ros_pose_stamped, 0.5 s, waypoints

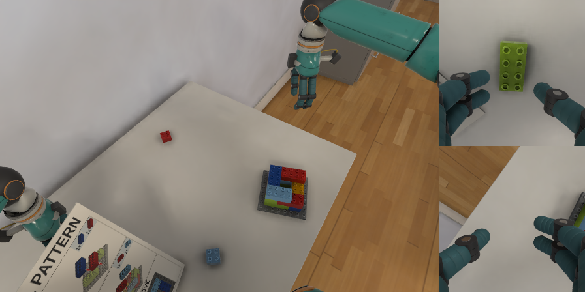R 597 -306 162, -6 3 -100, -95 30 7, 45, tips 0 -32 145, 12 31 147, -12 31 147. L 509 367 57, -3 0 -100, 99 11 -3, 46, tips 0 32 145, 12 -31 147, -12 -31 147. Base. Camera 178 89 640, 58 -21 -79, -39 -92 -5
right_pose: {position: {x: 0.5970, y: -0.3063, z: 0.1617}, orientation: {x: 0.589, y: -0.807, z: -0.031, w: 0.017}}
right_gripper: {position: 0.0454}
right_thumb: {thumb_x: 0.0000, thumb_y: -0.0318, thumb_z: 0.1451}
right_index: {index_x: 0.0115, index_y: 0.0307, index_z: 0.1465}
right_middle: {middle_x: -0.0115, middle_y: 0.0307, middle_z: 0.1469}
left_pose: {position: {x: 0.5086, y: 0.3671, z: 0.0572}, orientation: {x: -0.666, y: -0.746, z: 0.011, w: 0.011}}
left_gripper: {position: 0.0456}
left_thumb: {thumb_x: 0.0000, thumb_y: 0.0318, thumb_z: 0.1454}
left_index: {index_x: 0.0115, index_y: -0.0307, index_z: 0.1466}
left_middle: {middle_x: -0.0115, middle_y: -0.0312, middle_z: 0.1470}
base: {forward: 0.0000, left: 0.0000, turn_left: 0.000}

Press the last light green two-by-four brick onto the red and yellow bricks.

right_pose: {position: {x: 0.5971, y: -0.3062, z: 0.1615}, orientation: {x: 0.590, y: -0.807, z: -0.031, w: 0.017}}
right_thumb: {thumb_x: 0.0000, thumb_y: -0.0322, thumb_z: 0.1451}
right_index: {index_x: 0.0115, index_y: 0.0299, index_z: 0.1468}
right_middle: {middle_x: -0.0115, middle_y: 0.0306, middle_z: 0.1469}
left_pose: {position: {x: 0.5074, y: 0.3692, z: 0.0244}, orientation: {x: -0.666, y: -0.746, z: 0.011, w: 0.016}}
left_gripper: {position: 0.0369}
left_thumb: {thumb_x: 0.0000, thumb_y: 0.0260, thumb_z: 0.1449}
left_index: {index_x: 0.0115, index_y: -0.0256, index_z: 0.1460}
left_middle: {middle_x: -0.0115, middle_y: -0.0256, middle_z: 0.1464}
base: {forward: 0.0002, left: -0.0002, turn_left: 0.000}
